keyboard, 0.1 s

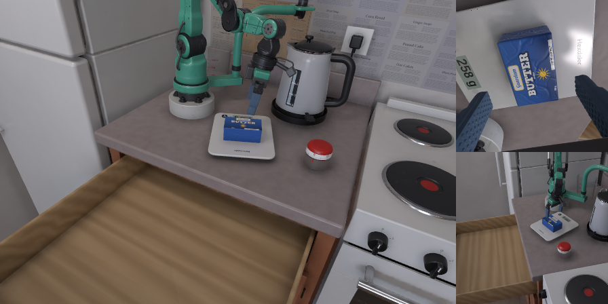R 77 315 665, -17 98 1, -6 0 -100, 76. Camera 610, 3 58 82, 100 -5 0

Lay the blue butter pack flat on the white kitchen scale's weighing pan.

> d1 r9
